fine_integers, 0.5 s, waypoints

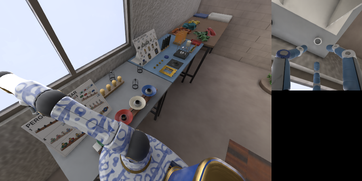R 670 172 1013, 1 -1 -100, 3 100 -1, 61, tips 0 -38 147, 34 19 147, -33 19 146. Base. Camera -11 90 1600, 40 -51 -76, -78 -62 0
67010,17249,101327,446,31339,-156,6133,0,-3845,14652,3364,1938,14673,-3349,1945,14622,0,0,0

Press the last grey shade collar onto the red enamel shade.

68640,18837,87352,453,31252,-42,6171,0,-3850,14648,3362,1929,14679,-3350,1953,14617,0,2,0
